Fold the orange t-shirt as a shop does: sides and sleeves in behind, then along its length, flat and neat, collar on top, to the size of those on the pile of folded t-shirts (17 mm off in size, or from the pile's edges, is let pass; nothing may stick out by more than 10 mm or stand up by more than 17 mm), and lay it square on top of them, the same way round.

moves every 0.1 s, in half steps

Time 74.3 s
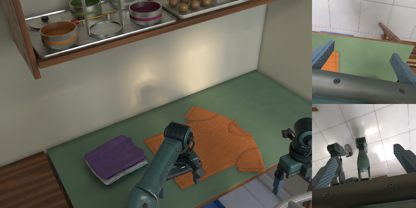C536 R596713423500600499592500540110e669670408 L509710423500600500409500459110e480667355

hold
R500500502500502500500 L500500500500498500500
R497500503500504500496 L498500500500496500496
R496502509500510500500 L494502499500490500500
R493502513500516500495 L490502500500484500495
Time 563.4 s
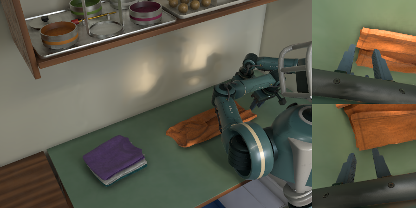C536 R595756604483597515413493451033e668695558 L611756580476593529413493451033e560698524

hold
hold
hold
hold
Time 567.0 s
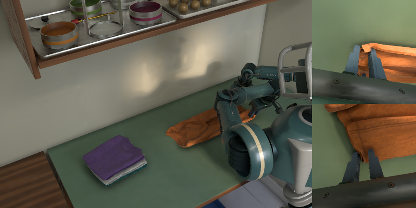C536 R593769605481597513413489451017e666703558 L608769581472592528413489451017e563704524

R498506500497502505496 L496506499497500503496
R496508499497502505500 L494506499497500505500
R496508499496500507496 L496506499496500507495
R496506499496500509500 L494504499496500509500
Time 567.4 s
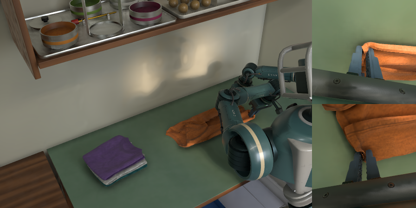C536 R593769605476596511414484452010e667704558 L608769580468591526414484452009e564704524

R496506499496500507497 L494506499496500507497
R495506497 L495506497497500503500
L495504497
hold
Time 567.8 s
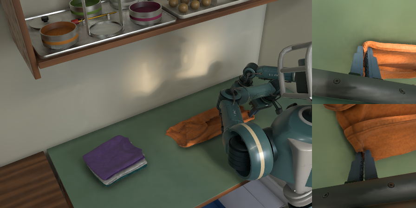C536 R592769604474596510414481452005e668704558 L607769580466591525414481452005e565704524

R498508500 L498506500
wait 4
R498506500 L498508500
hold
R498508500 L498506500
R498508500500500500495
hold
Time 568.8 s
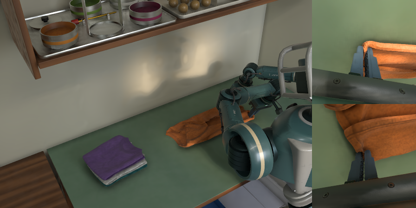C536 R592769604474596510414481452004e668704558 L607769580466591525414481452005e565704524

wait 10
L498508500
hold
L498506500
hold
hold
hold
hold
hold
L498508500
hold
L498506500
hold
hold
hold
hold
hold
L498508500
hold
hold
L498506500
hold
hold
hold
hold
hold
hold
L498508500
hold
hold
L498506500
hold
hold
hold
hold
R498502500 L498502500
R498496500500500498500 L498496500500500498500
R497488497501500494500 L497486497501500494500
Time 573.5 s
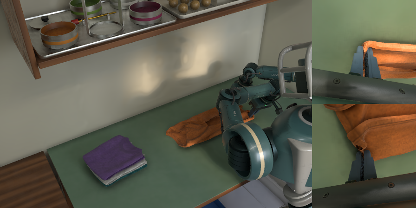C536 R592769604474596510414482452003e668704558 L607768580467591525414482452005e565703524

R495478497504500493500 L495478497502500492500
R493470496504500493500 L493472494502500492500
R491470494504500493500 L492472492504500493500
R489472493504500493500 L490474491504500493500
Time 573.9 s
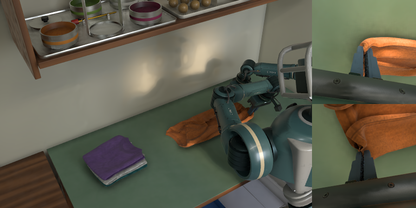C536 R590763603479597512413488452003e666700558 L605763579472592527413487452005e558700524

R487476493504498493500 L487478493504500493500
R489482493502500492500 L489484493501500494500
R493490496 L491488494501500496500
R497496497500500498500
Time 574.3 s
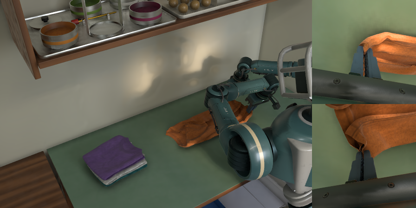C536 R588759602484598514413493452003e662697558 L603759577476593529413492451005e552698524

hold
R500500500
hold
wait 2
L500502500
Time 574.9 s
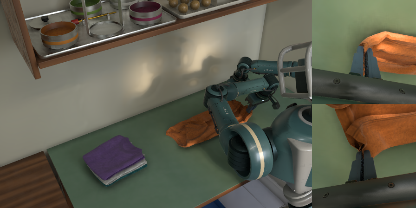C536 R588759602484598514413493452003e662697558 L603759577476593529413492452005e552698524

hold
hold
hold
R498494500500500498500 L498494500500500498500
R496488499503500497500 L497488497503500497500
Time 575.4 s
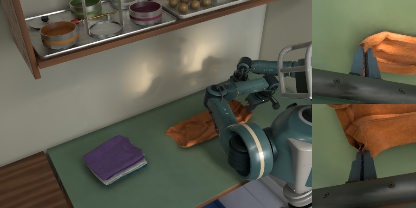C536 R588759602484598514413493452003e662697558 L603759577476593529413493452005e552698524

R491476496503500495500 L491476496504500493500
R487470493504500493500 L487470493504500491500
R483466492504500491500 L483466492504500491500
R480466491507500489500 L482466489504500491500
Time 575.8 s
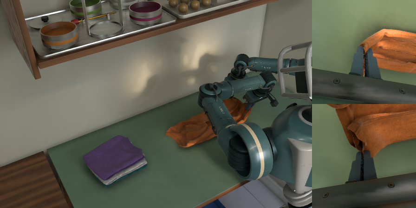C536 R585753600489598517413499451003e658693557 L600753576481593532413499451005e545695522

R478468490507500489500 L478468488504500491500
R476472490506500491500 L478472488504500491500
R480480491503500495500 L482480491504500493500
R487488493501500496500 L487488495
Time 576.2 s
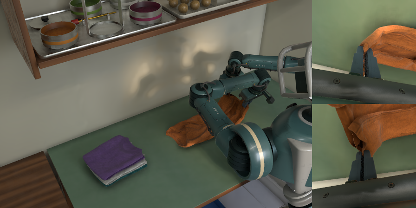C536 R581747598495598521413506451003e652689555 L596747573487593535413507451005e536693520

R494494499500500498500
L498498500500500500500
L500500500
hold
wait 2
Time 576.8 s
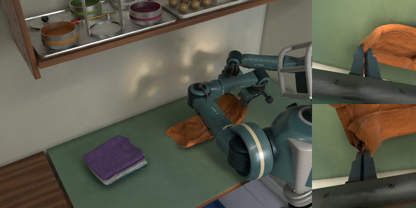C536 R580746598496598521413507451003e651689555 L595746573488593536413507451005e535693519

B499503500
B499507500
B498512500
B496517500
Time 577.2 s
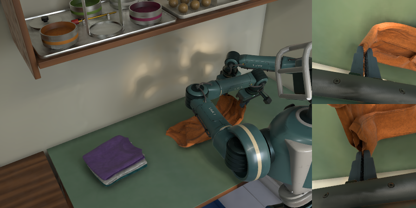C536 R577747596496598521413507451003e648689554 L592747571487593536413507451005e533693518

B495522500
B494526501
B494530501
B493533501
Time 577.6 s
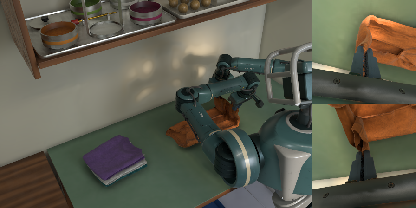C536 R566746590496598521413507451003e639689548 L582746565487593536413507451005e523693513

B493535500
B492536500
B492537500
B492538501
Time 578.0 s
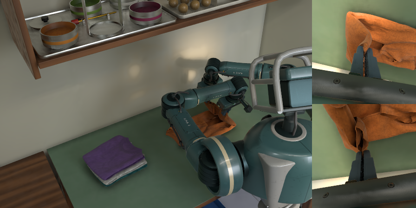C536 R552746582496598521413507451003e625689541 L568746557487593536413507451005e510693505

B492537501
B492536500
B493534500
B494531500
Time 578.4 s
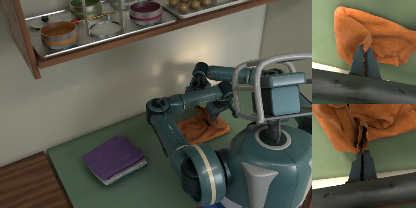C536 R539746575496598521413507451003e611689533 L554746550487593536413507451005e496693497

B495527501
B495523501
B496518500
B497514500
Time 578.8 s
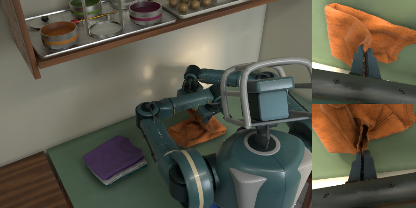C536 R530746570496598521413507451003e602689528 L546746545487593536413507451005e487693492

B498509500
hold
hold
hold
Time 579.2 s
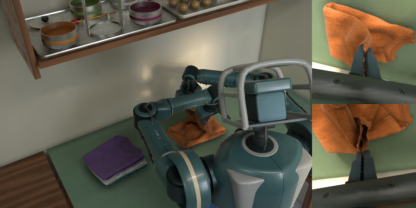C536 R529746569496598521413507451003e600689527 L545746544487593536413507451005e485693491

hold
hold
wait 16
R498502500 L496502499
R495504497500500498500 L493504496500500498500
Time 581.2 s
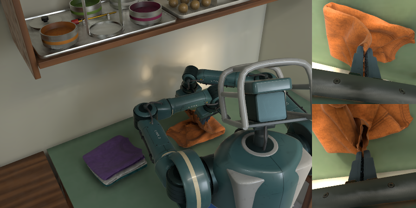C536 R529747569496598521413507451003e600689527 L544747544487593536413507451005e485693491

R487508493503500497500 L487508493501500496500
R483512492503500495500 L484512490503500495500
R480518489504500493500 L478518488503500495500
R475522485504500493500 L475522485504500493500
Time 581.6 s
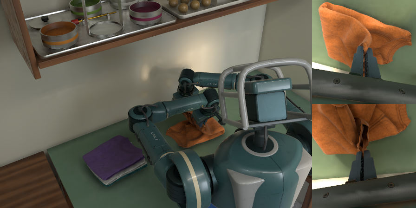C536 R526749568499597523413511451003e595690526 L541749542490592538413511451005e479695488

R475526485504500491500 L473524485504500491500
R476526488504500491500 L473526485504502491500
R477528486504500491500 L475528485504502493500
R477528486504500493500 L477530486504500493500
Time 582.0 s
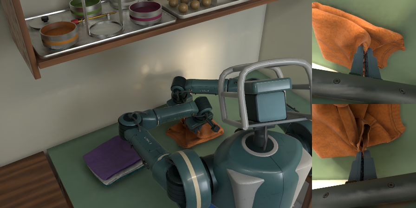C536 R521755564505596526414518452003e587693522 L535755539496591541414518452005e470699484

R478530488504500493500 L479528486504500493500
R480530491504502493500 L478528488504500493500
R482526489504500493500 L482526491504500493500
R485520492503500495500 L485522492501500494500
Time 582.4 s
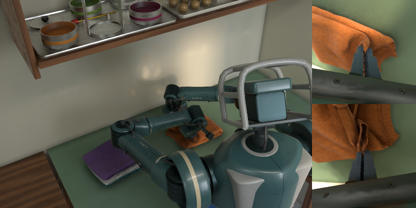C536 R516761562510595529415524453003e579696518 L531761536501590544415524453005e464703479

R491514496503500497500 L491516494501500496500
R494510499 L492510498
L498504500500500498500
hold
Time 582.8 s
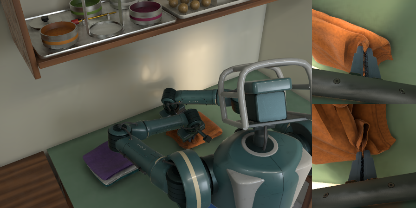C536 R515763561512595530415525453003e577698517 L529763536503590544416526453005e462704477

R500500500500500498500 L500500500
hold
hold
hold
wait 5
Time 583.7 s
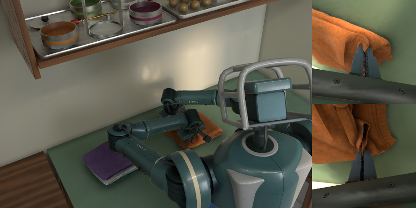C536 R515763561512594530416526453003e576698516 L529763536503590544416526453005e462704477

R499502498500500500510 L496502499502500500504
R495504497 L495504497502500500508
R493504496 L493504496
R493502496 L495502497
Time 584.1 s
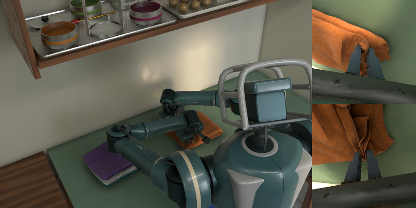C536 R514763561512594530416526453013e576699516 L528764535503589545416526453013e461705476

R493502496 L493502496
R491500496500500502500 L491500496
R489500495 L487500495500502502500
R487500493499500504500 L485500492499502504500
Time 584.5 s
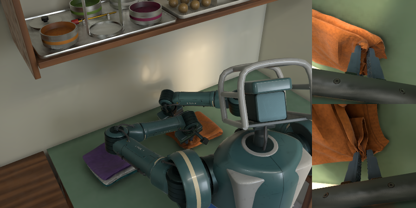C536 R512764560511595530415525453013e574699515 L526764534502589545415525454013e459705475

R484500490497500505500 L485500492496500507500
R483496492496500507500 L485496492496500507500
R483492492496500509500 L485492492496500507500
R485486492496500509500 L483488492496500509500
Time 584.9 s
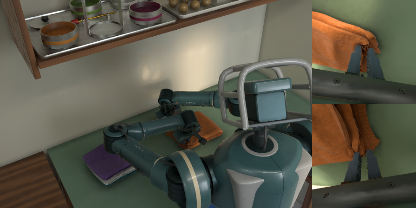C536 R508763558506596527414519452013e574699514 L523763532498591542414519453013e459703474

R489478493495500511500 L487480495493500511500
R491472496495500513500 L491472494493500513500
R496466499492500515500 L497464497492500515500
R500460500492500517500 L502460500492500517500
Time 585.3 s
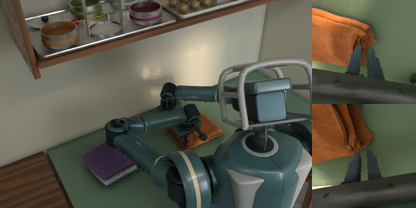C536 R507756557497597522413508452013e577696517 L521756531489592537412509452013e460698476

R509460504492500517500 L509460504492498517500
R517464508492500517500 L515466508492498517500
R520470511490500514500 L520472511492500517500
R524480512493500513500 L524478512494500515500
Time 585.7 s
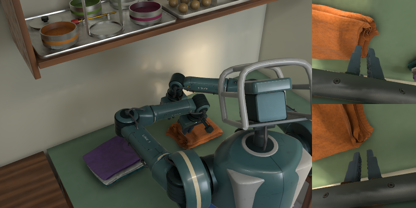C536 R510749559486598516412495452013e587692522 L525749533478593531412495452013e469692482

R520488511493500511500 L522488510495500511500
R518492509496500509500 L517494508496500509500
R509498504 L509498504
R503500503500500502500
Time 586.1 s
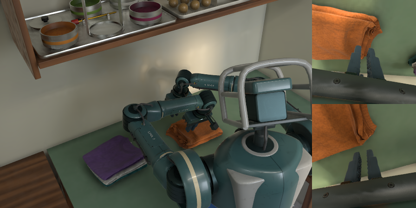C536 R513748560481597514413490452013e594692525 L528748534473592528413489452013e475690486

hold
hold
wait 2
R504500501500498500500 L496500499500498500500
R510500502500494498500 L490500498500494498500
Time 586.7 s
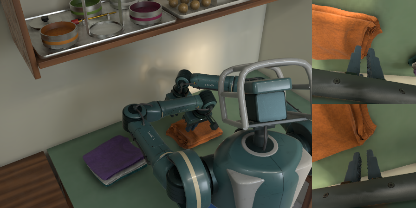C536 R513748560481597514413489452013e594692525 L528748534473592529413490452013e475690486

R517500506500488498500 L483498494501490496500
R521498507502484499500 L478498490500484494500
R528496511503478497500 L470496488500478490500
R534496513505472497500 L466496489501472488500
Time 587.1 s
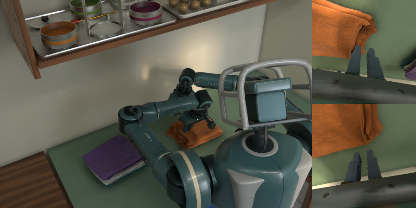C536 R518747562481597513419492442013e598692527 L523747533474593526419494442013e471691484

R536496511505468497500 L460496488501468488500
R538496512505464495500 L458496487501466488500
R538494512505464495500 L458494487503464486500
R539494510503464495500 L460496488502464484500
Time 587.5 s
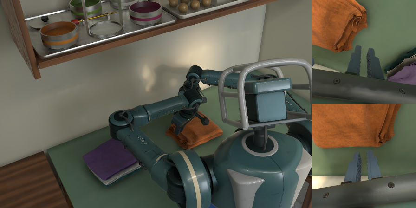C536 R526746565480597512436496423013e606692529 L514746530477595522435502424013e463692478

R539496508503462495500 L461496490502464484500
R536498505505462495500 L460496494501464486500
R534498504505464495500 L462496495501466486500
R532496504505464495500 L462498495501464486500
